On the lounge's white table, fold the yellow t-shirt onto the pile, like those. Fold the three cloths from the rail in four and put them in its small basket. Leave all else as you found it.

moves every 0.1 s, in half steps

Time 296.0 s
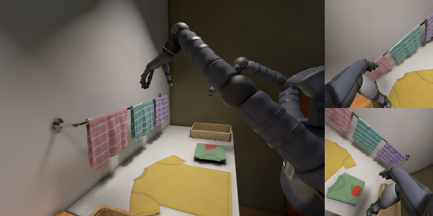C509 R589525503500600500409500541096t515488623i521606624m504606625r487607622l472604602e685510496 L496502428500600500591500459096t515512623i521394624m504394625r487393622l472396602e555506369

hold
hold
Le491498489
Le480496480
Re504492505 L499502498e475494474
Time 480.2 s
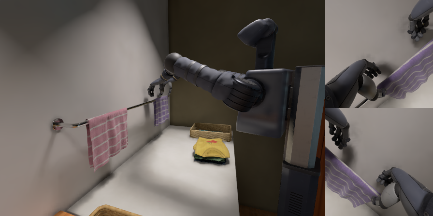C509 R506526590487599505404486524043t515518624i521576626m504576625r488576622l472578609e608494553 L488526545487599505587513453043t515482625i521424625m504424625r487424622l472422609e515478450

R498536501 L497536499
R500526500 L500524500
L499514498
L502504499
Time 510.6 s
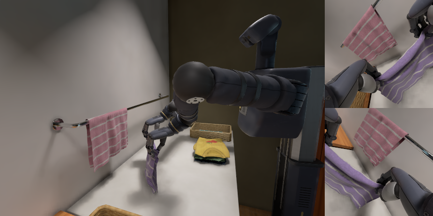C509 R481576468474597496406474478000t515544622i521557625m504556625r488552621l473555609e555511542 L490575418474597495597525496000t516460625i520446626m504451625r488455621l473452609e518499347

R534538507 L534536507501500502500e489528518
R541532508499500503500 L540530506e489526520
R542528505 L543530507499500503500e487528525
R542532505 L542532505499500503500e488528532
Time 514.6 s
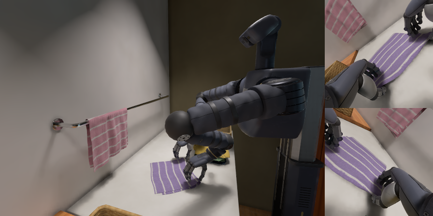C509 R528609476489599498403489479037t515521624i521573625m504573626r487573621l473575609e574532555 L536609426489599498599511491037t515479624i521427626m504427625r487427622l473425609e514531375

R505440502501508488500 L504442500501510488500l500499500
R504450498500516491500 L497450497501518493500
R504468494499524494500t500499500i500501500m500501500r500501500l500501500 L489468494500526496500t500501500m500499500r500499500
R506480489500528496500 L478480490498532496500e503450439
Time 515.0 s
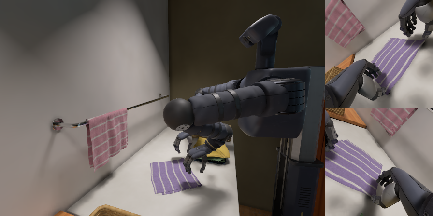C509 R529599476495600499401495490037t515521624i521573625m504573626r487574621l473576609e570527554 L536599426495600500598505479038t515479624i521427626m504427625r487426622l473424609e512520367

R509482485501530497500 L466482487498534496500i500499500l500499500e513456413
R511484482501530497500t500499500 L455482483500534496500e527466391
R512484479501530497500m500501500r500501500l500501500 L449482484501534497500t500501500r500499500e537476382
R512486477501530497500 L445484485501534497500e542484395
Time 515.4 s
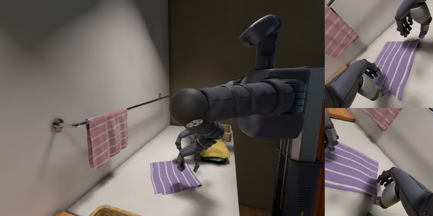C509 R531596472497600500401497513039t515520624i521574625m504574626r487575621l473576610e564530548 L527596423498600500589502455039t515480624i521426626m504426625r487426622l473423609e518512346

R511488475499530498500t500499500i500501500 L442486489499536498500i500499500m500499500l500499500e543488410
R509490476499530498500 L444490493499536498500
R507492477501530497500t500499500i500501500m500501500r500501500l500501500 L447490500501534497500t500501500r500499500e528486455
R503496479499530498500 L455494507501534497500e518494472
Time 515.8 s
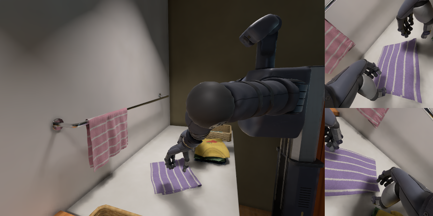C509 R533593467499600500406499535041t515519624i521575625m504575626r487575621l473577610e557535538 L516593421499600500575500434041t515481624i521425626m504425625r487425622l473423610e525509332

R502500479500530500500t500499500i500501500e473524455 L460498514501536497500t500502500i500499500m500499500l500499500e507494490
R497502479498530501500e470510454 L463502519501536497500e496490506
R496504477499530503500t500499500i500501500m500501500r500501500l500501500e467500451 L464504523503534497500r500499500e492488517
R496506477499530503500e469496450 L467506524503534497500e486484528
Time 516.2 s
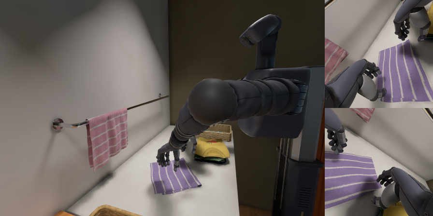C509 R533594463498600499416499555042t515518624i521576625m504576626r487576621l473578610e551538529 L507593424502600501555499417043t514482624i521424626m504424625r487424622l473422610e525507333

R496508476499528503500t500499500i500501500r500501500e471496450 L469508527501536497500i500499500m500499500l500499500e478480539
R493508475499528503500e473496451 L468510532501534497500e475474551
R492510473499528503500t500499500i500501500m500501500r500501500l500501500e476498452 L469512534502532499500t501501500r500499500l500499500e473472561
R492512473499526503500e481502454 L469512534502530499500e478490554
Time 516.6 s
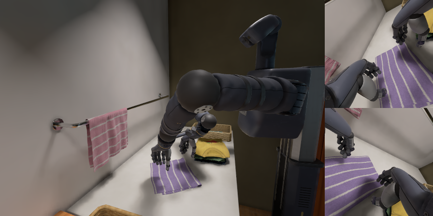C509 R532595457496600499430498571044t515517624i521577625m504577626r487577621l473579610e545537518 L501596431504600501533500406044t515483624i521424626m504423626r487423622l473421610e520502343

R493514475499524503500e482500455 L472512535502528499500e481528531
R492514473499524503500t500499500e485500456 L474514536501530497500t500501500i500499500m500499500l500499500e489562518
R489514472499524503500e485498458 L477516537501530497500e489570520
R489514476499522503500e490500463 L481514535504526498500e491560524
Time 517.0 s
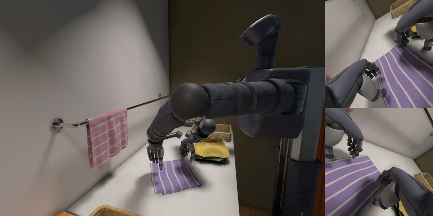C509 R530599451494600499444497583045t514517624i521577625m504577626r487578621l473580610e542537508 L495598438506600501512500401046t515484624i521423626m504423626r487423622l473420610e516512349

R493510484498516501500e494500476 L485512531502520499500
R498506490498510501500e497500484 L491506519502512499500
hold
L500500500
